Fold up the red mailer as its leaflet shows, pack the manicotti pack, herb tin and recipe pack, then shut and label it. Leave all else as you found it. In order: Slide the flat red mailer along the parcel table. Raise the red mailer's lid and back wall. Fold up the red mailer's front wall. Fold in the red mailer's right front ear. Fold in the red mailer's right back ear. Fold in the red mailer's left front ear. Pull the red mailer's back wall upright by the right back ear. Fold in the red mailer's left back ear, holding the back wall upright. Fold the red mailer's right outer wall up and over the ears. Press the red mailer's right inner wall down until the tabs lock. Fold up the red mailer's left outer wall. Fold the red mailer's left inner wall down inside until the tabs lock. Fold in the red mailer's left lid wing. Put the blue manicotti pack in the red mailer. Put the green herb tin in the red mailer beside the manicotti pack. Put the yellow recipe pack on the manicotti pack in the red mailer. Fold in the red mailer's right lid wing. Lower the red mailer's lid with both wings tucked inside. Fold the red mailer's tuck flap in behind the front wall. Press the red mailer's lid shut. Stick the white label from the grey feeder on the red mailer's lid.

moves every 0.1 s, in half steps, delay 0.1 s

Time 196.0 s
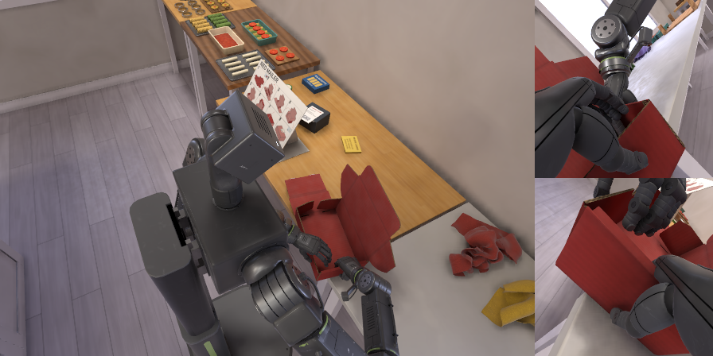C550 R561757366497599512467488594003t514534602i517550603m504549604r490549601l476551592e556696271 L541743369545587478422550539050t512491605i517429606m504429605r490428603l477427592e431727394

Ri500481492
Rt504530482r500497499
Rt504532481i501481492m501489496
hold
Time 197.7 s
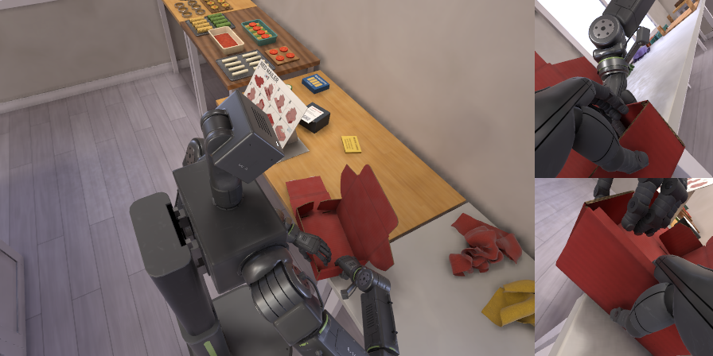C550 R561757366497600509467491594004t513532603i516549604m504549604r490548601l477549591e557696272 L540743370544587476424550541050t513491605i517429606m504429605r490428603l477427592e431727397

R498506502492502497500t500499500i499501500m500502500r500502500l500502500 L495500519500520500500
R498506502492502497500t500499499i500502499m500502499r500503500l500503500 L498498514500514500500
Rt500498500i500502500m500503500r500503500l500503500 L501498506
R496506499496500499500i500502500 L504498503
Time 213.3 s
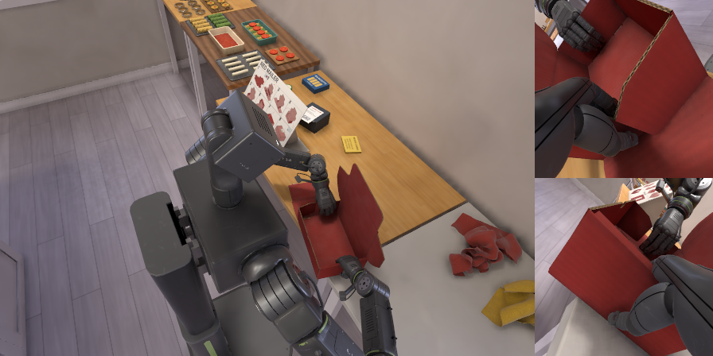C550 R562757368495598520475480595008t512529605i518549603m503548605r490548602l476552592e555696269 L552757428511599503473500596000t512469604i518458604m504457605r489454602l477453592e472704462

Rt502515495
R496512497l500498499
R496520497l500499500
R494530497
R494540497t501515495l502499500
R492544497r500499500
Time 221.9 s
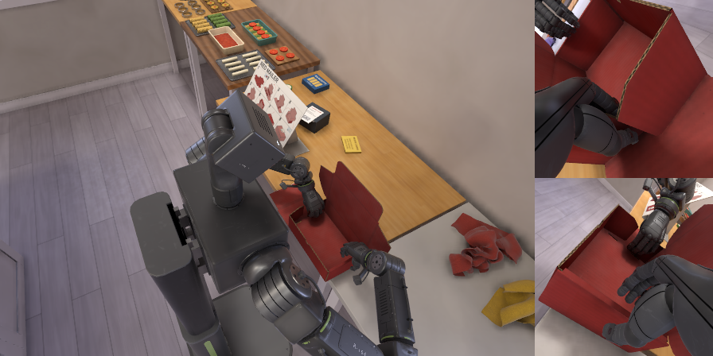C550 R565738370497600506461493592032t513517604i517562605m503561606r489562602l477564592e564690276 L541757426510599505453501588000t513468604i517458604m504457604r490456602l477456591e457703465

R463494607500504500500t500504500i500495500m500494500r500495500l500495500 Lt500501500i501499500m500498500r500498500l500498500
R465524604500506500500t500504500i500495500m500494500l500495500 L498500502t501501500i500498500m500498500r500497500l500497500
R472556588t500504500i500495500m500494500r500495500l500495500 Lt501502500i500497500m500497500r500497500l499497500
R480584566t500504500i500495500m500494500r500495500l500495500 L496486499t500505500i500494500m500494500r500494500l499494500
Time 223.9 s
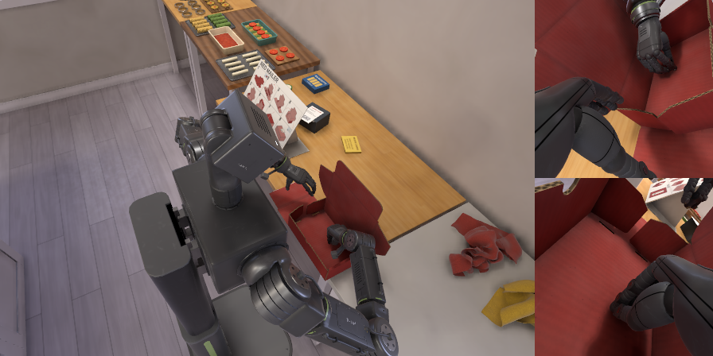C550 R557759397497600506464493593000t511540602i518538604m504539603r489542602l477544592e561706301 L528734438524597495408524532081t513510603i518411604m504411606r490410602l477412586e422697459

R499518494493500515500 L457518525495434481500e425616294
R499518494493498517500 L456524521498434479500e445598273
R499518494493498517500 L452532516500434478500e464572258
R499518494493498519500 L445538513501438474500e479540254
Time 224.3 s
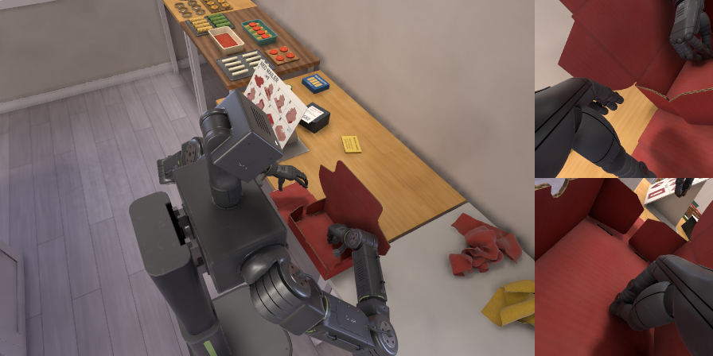C550 R557759397489599504464493593000t511540602i518538604m504539603r489542602l477544592e562706303 L521737443536593503407536496081t513510603i518411604m504411606r490410602l477412586e411714423

R499518494491498519500 L428550503502448466500e462488290
R499518494491500519500 L409562496504458454500e426436379
R497518493491500515500 L398574492507468450500e395394520
L394582491508474453500e409392624
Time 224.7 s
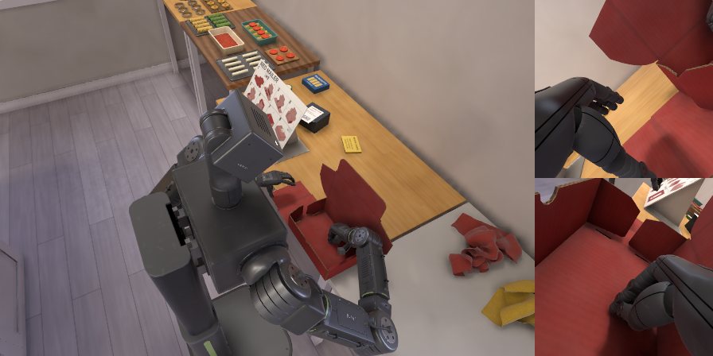C550 R558759397480598500464492593000t512541602i518538604m504539603r489542601l477544592e563706306 L510745444554583516422556471081t513510603i518411604m504411606r490410602l477412586e400707400

R495520493495500507500t506526483i498484491m500493496 L409586476506484456500e457426659
Rt503519489i499489495m500496499 L440592447503496462500e513484634
Rt502511494i500494498m499498500 L474596416500506467500e552536595
Rt500502498i501498499m498501501 L500600398499514473500e570568549
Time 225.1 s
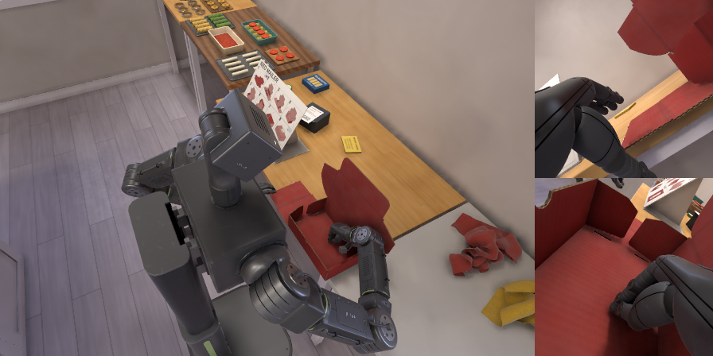C550 R557759397478598499464493593000t511540602i517541605m504539603r489541600l477544592e563706306 L496759438572565524443575466081t513510603i518411604m504411606r490410602l477412586e397700423

Rt500496500i502500500m498503503 L511586404497516481500e567570510
Ri500502501r500502502 L514556433498512489500e544548494
Rt499497500
Rm499504503
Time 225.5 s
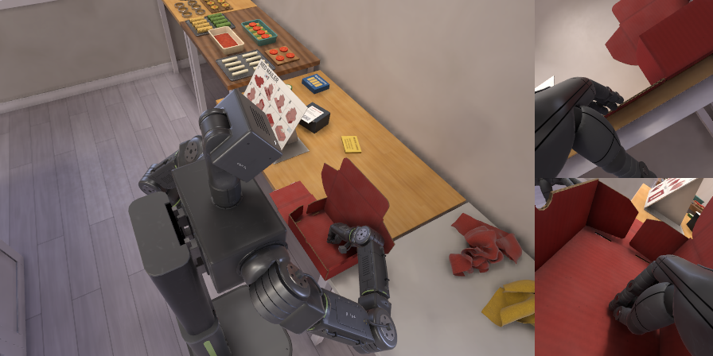C550 R557759397478597499464493593000t512537602i519541605m503539603r490539600l477544592e562706306 L497772424580557518450581469081t513510603i518411604m504411606r490410602l477412586e406709424

hold
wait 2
Rt499498500
L504500499
L506500499
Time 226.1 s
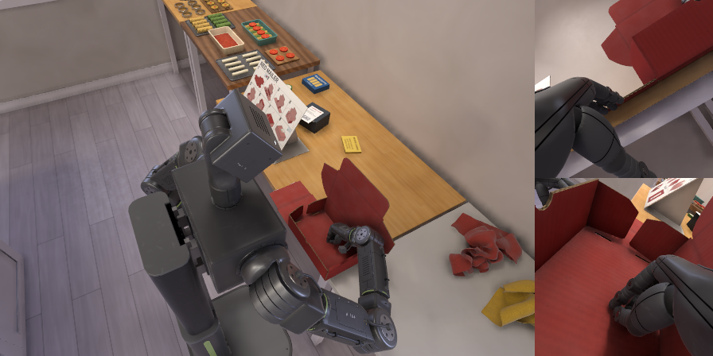C550 R557759397478597499464493593000t512536601i520542606m503539603r490539600l477544592e562706306 L497772424580557517449581469081t513510603i518411604m504411606r490410602l477412586e406709424

hold
Ri500499500m498504504
hold
L502500498
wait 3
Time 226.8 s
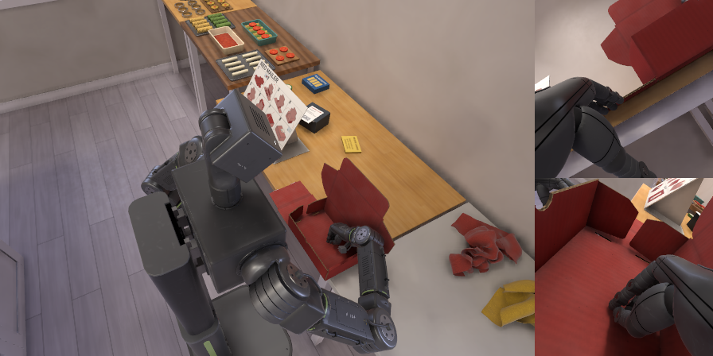C550 R557759397477597499464493593000t512536601i519541605m503539603r490539600l477544592e563706306 L498773424580557517449581469081t513510603i518411604m504411606r490410602l477412586e406710424

Ri499499500
hold
hold
hold
hold
hold
hold
hold
Rm499504503
Ri500498499
hold
hold
hold
hold
hold
hold
hold
hold
hold
hold
hold
hold
hold
Ri499498499
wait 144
L519518505501494504500
L538532515501488506500
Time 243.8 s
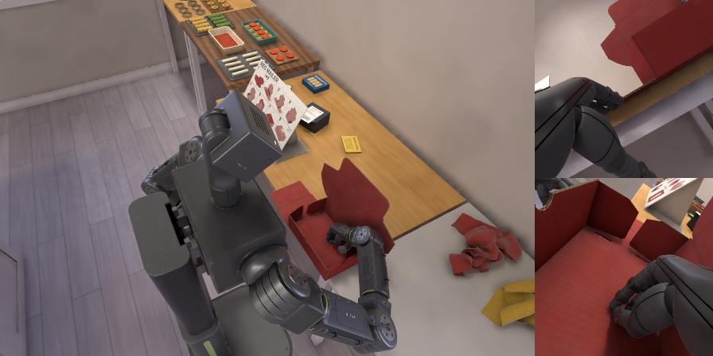C550 R557759397478597499464493593000t512536601i519541605m503539603r490539600l477544592e563706306 L498773424580558518449580469081t513510603i518411604m504411606r490410602l477412586e407710424

L557530524
L562510529499494504500
L544480524495500503500
L522456514491506503500
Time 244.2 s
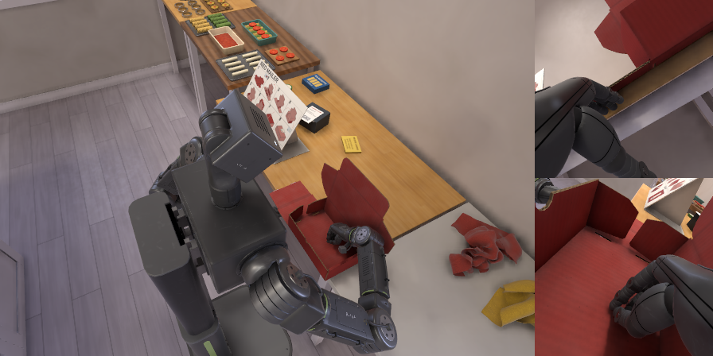C550 R557759397478597499464493593000t512536601i519541605m503539603r490539600l477544592e563706306 L508776429578560521449579466081t513510603i518411604m504411606r490410602l477412586e412715423

L506442503489510502500e469466525
L501438496488512500500m500499499
L502438486482512497500
L506440479479512494500m499497498
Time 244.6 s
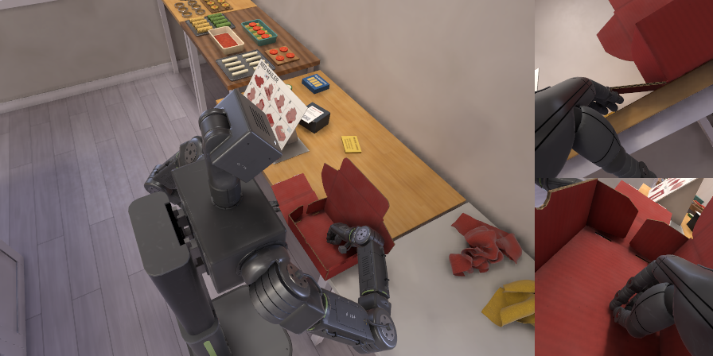C550 R557759397478597499464493593000t512536601i519541605m503539603r490539600l477544592e562706306 L508766429578561512446576464081t513510603i518411604m504413606r490410602l477412586e407709428

L516440468479506494500m499496499
L525440464481500495500m500499500
L531436461484492497500e482502454
L533434461488488500500i501497499e482508432
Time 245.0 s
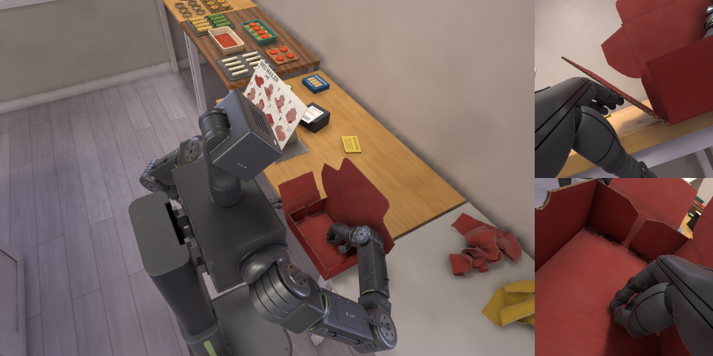C550 R557759397478597499464493593000t512536601i519541605m503538603r490539600l477544592e562706306 L511756423580560503448573455081t513510603i517413605m503410605r490410602l477412586e404706427

Rm499505504 L535434464491484503500e484512408
L535438466495482503500
L530454469499482504500i502497499
L524476470503484505500
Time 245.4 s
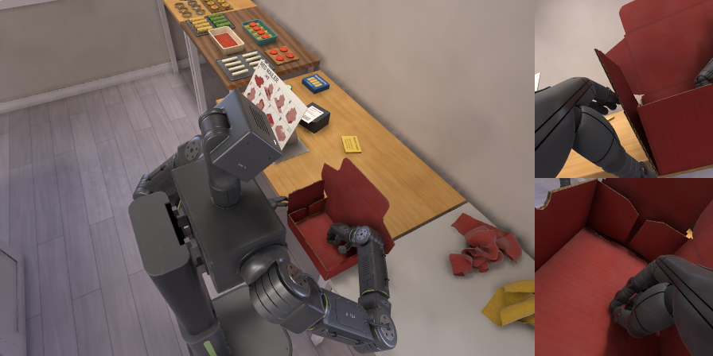C550 R557759397478597499464493593000t512536601i519541605m503539603r490539600l477544592e562706306 L517745417578561509452569447081t513510603i517410604m503410605r490410602l477412586e402709410

L521492473507486505500
L519500475509486508500
L520502477510490512500i501500500
L524504478509494516500e521512441
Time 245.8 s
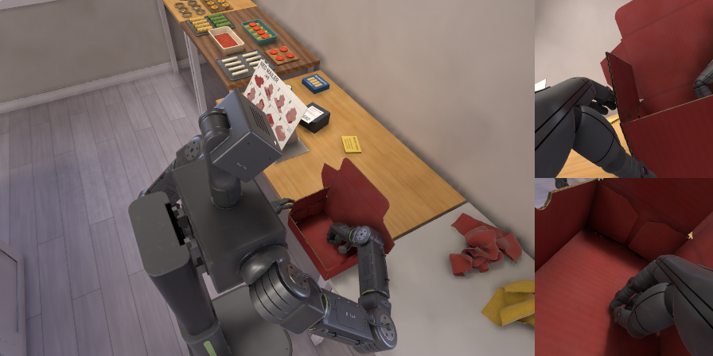C550 R557759397478597499464493593000t512536601i519541605m503539603r490539600l477544592e562706306 L519744414575564519454570446081t513510603i517409603m503410605r490410602l477412586e405711397

L531506483511500520500e525514454
L539506489510504522500i503503501e530520467
L546506494510514524500i504505502e534526492
L551504497510524526500i504507503e532532536
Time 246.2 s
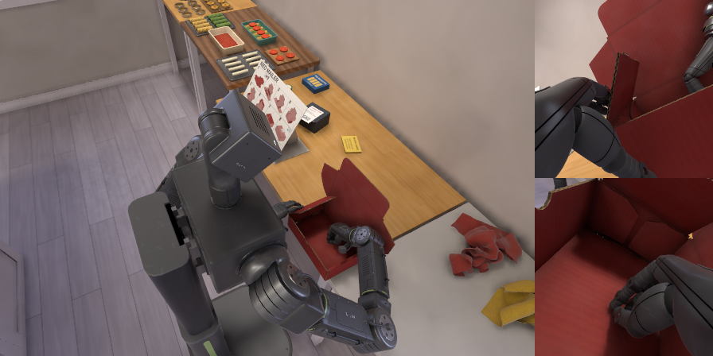C550 R557759397478597499464493593000t512536601i519541605m503539603r490539600l477544592e563706306 L524745412567571522445567450081t513510603i515406602m503410605r490410602l477412586e409714391

L543502496510536526500i504507503e523530589
L530500493508542524500i504507503e516520637
L518500493506544521500i503506502m500501500e516506663
L511500494506544521500i502506502m500502501
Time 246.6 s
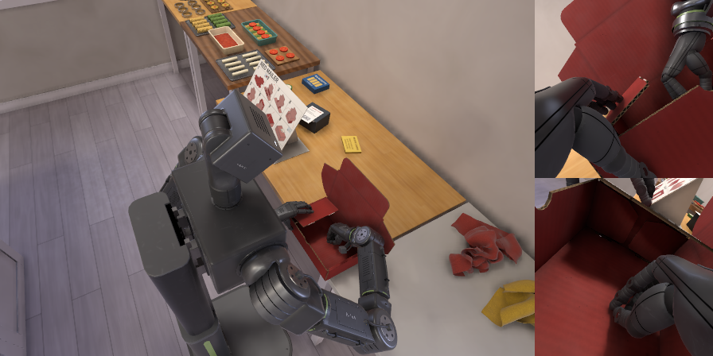C550 R557759397478597499464493593000t512536601i519541605m503539603r490539600l477544592e562706306 L530745411560579512428561467081t513511603i519411604m503409605r490410602l477412586e413718409

L507500495506544521500
L505500495510544522500m500501501
Rt500499500 L503498494511542520500i500502501
L503500496511540518500i499501500
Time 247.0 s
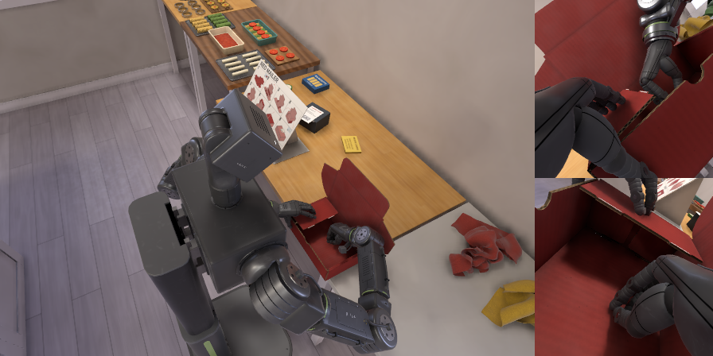C550 R557759397478597499464493593000t512535601i519541605m503539603r490539600l477544592e562706306 L531745410552585502415552491081t513511603i520413605m503410606r490410602l477412586e419714435

L500500498508528514500t499499500m501500499
hold
Li500499499
Lt499499500i500498499
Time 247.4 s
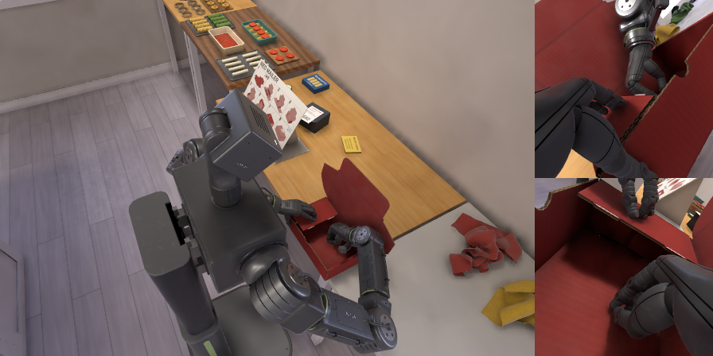C550 R557759397478597499464493593000t512535601i519541605m503539603r490539600l477544592e562706306 L530745410547588499412547503081t513511603i518415605m504411605r490410602l477412586e423711445

L502500498t499498500i499497498
Lt499498500m499500500
Lt499497500i500496498
Li500496498
